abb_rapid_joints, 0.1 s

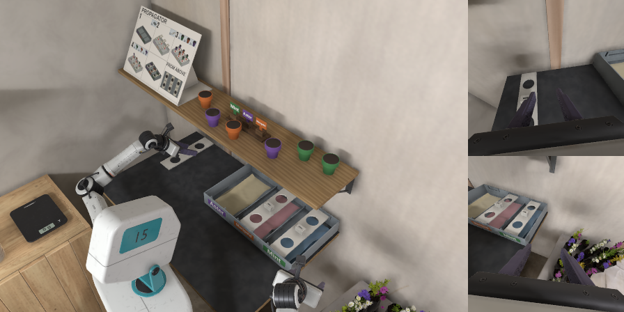R joints 140 70 -102 116 -78 73 28, 483 -251 1059, 65 28 -70, 38 -92 0, 77. L joints 116 90 -92 93 -98 65 12, 538 580 978, 75 10 -65, 14 -99 1, 54. Torso joints 194. Base. Camera -77 -660 2153, 43 61 -66, 82 -57 -1
T_ROB_R: MoveAbsJ [140.4,69.7,-102.0,116.5,-78.3,73.0,28.0], vmax, fine, tool0;
T_ROB_R: g_MoveTo 76.7;
T_ROB_L: MoveAbsJ [115.7,90.1,-92.1,93.3,-97.9,64.8,11.7], vmax, fine, tool0;
T_ROB_L: g_MoveTo 53.5;
Set_torso [193.9];
Set_base [0.0,0.0,0.0];

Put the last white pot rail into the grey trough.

T_ROB_R: MoveAbsJ [140.4,69.7,-102.0,116.4,-78.3,73.1,28.0], vmax, fine, tool0;
T_ROB_L: MoveAbsJ [114.1,90.5,-91.7,86.8,-94.9,62.8,4.3], vmax, fine, tool0;
